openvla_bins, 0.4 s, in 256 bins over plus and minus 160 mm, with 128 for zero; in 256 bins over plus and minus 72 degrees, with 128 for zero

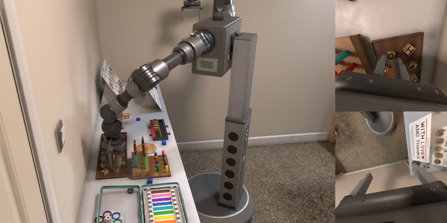R 167 -643 2118, 1 90 43, -99 6 -11, 110. L -258 257 1515, 1 90 43, -96 -11 24, 29. Base. Camera 1706, -1 -91 -42

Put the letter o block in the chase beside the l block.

128 128 128 128 128 128 255 128 130 127 128 128 128 67 128 128 128
